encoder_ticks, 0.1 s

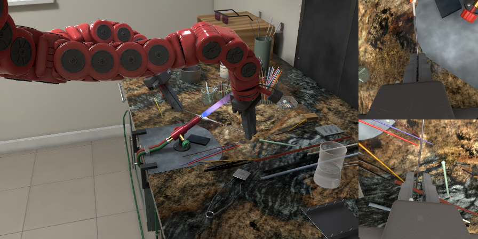R joints -12 21 33 6 33 -29 -125, 625 -500 69, 27 -5 -96, 95 -17 27, 13. L joints -53 21 17 8 37 -25 -83, 671 -238 65, 22 -48 -85, -92 17 -34, 1. Torso joints 790. Camera -214 -796 597, 74 47 -48, 52 -85 -3
1916,2290,2418,2116,2427,1714,623,13,1445,2290,2246,2134,2464,1768,1099,1,790

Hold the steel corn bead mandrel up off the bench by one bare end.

1962,2271,2401,2143,2468,1700,671,13,1445,2290,2246,2134,2465,1768,1099,0,790
